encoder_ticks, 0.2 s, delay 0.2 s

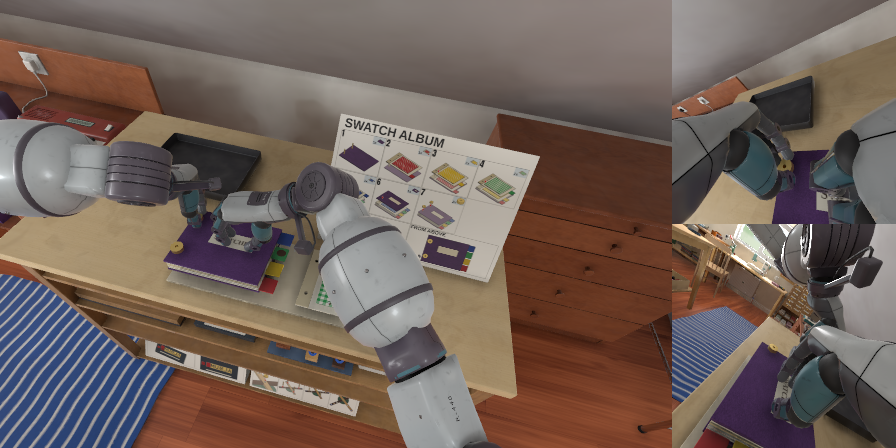R joints 87 36 -58 94 107 -67 -55, 694 3 99, -5 29 -96, -15 94 29, 26, tips 22 35 153, 30 81 155, 6 82 154. L joints 101 40 -80 115 41 -104 104, 718 130 95, 0 -2 -100, -80 -60 1, 15, tips 22 -39 153, 34 -75 154, 9 -76 154. Torso joints 407. Base. Camera 369 -301 672, 61 19 -77, 37 -92 7
3035,2460,1383,3122,3267,1280,1420,26,22,35,153,30,81,155,6,82,154,3201,2505,1143,3355,2516,860,3230,15,22,-39,153,34,-75,154,9,-76,154,407,0,0,2048

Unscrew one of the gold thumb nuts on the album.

3033,2459,1383,3121,3267,1282,1418,29,22,31,154,30,81,155,6,82,154,3250,2448,1091,3293,2595,743,3445,1,22,-42,152,33,-73,154,9,-73,154,406,0,0,2048
